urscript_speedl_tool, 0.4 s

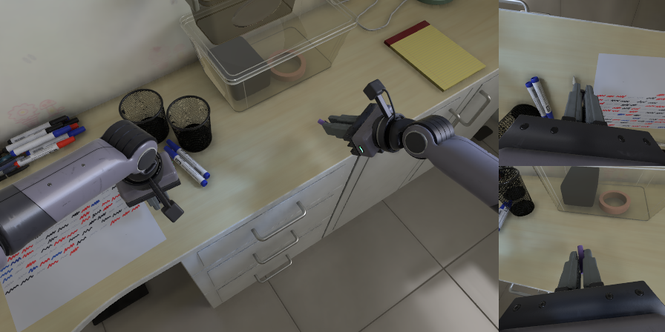R 159 617 454, -57 60 57, 64 -11 76, 11. L -189 629 293, -5 100 8, -88 -1 -47, 8. Camera 687, -2 86 50, 100 3 0

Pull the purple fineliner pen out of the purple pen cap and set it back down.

speedl(in_tool([-0.081, 0.006, 0.064, -0.07, -0.06, 0.33]), a=5) # right
rq_move(255) # right
speedl(in_tool([0.000, 0.029, 0.085, 0.01, 0.20, -0.38]), a=5) # left
rq_move(254) # left
